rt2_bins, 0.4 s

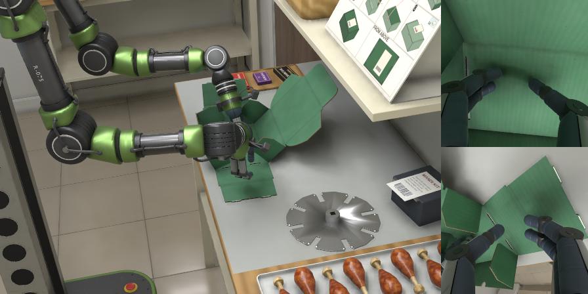R 542 -184 59, 23 34 -91, -50 -76 -41, 28, tips 0 -23 145, 12 22 147, -12 22 147. L 571 37 20, 22 3 -98, -5 -100 -5, 42, tips 0 29 143, 12 -26 145, -12 -34 145. Base. Camera 289 -1529 996, 11 84 -54, 98 -18 -7

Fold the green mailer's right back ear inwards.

0 142 145 143 98 128 159 215 128 133 127 128 124 126 128 123 127 128 128 128 130 112 127 202 128 126 127 128 130 128 128 129 128 128 128 128
